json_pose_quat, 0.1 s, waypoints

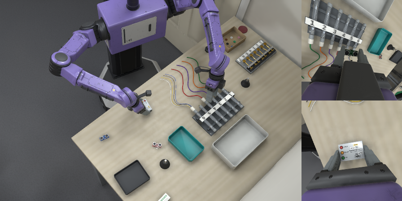R 496 -138 18, -4 45 -89, 100 8 0, 69. L 638 152 153, 27 -13 -95, 47 -84 25, 41. Base. Camera 1202 -474 1580, -41 22 -89, 42 91 3
{"right": {"position": [0.496, -0.138, 0.018], "rotation": [0.173, -0.658, -0.715, -0.158], "gripper": 0.069}, "left": {"position": [0.638, 0.152, 0.153], "rotation": [0.099, 0.953, 0.261, 0.117], "gripper": 0.041}, "base": [0.000, 0.000, 0.000]}

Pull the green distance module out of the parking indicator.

{"right": {"position": [0.496, -0.139, 0.019], "rotation": [0.173, -0.658, -0.715, -0.159], "gripper": 0.059}, "left": {"position": [0.669, 0.191, 0.146], "rotation": [0.064, 0.961, 0.208, 0.171], "gripper": 0.031}}
